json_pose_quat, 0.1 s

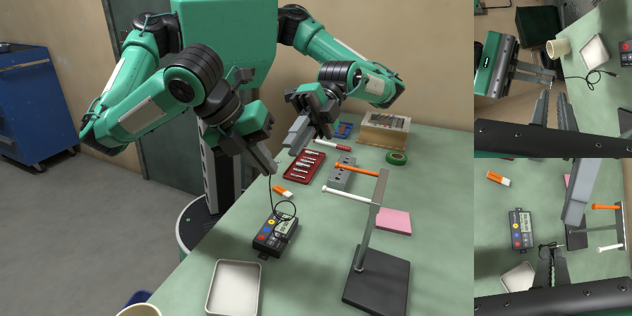R 704 -118 227, 12 54 -83, 61 63 49, 5. L 682 -59 248, 49 -77 -41, 8 51 -86, 14. Camera 1112 -306 512, -82 26 -51, 32 95 -3
{"right": {"position": [0.704, -0.118, 0.227], "rotation": [0.036, -0.325, -0.901, -0.287], "gripper": 0.005}, "left": {"position": [0.682, -0.059, 0.248], "rotation": [0.239, -0.092, 0.836, -0.486], "gripper": 0.014}}

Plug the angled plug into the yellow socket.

{"right": {"position": [0.704, -0.118, 0.226], "rotation": [0.036, -0.325, -0.901, -0.286], "gripper": 0.000}, "left": {"position": [0.688, -0.066, 0.243], "rotation": [0.250, -0.073, 0.840, -0.476]}}
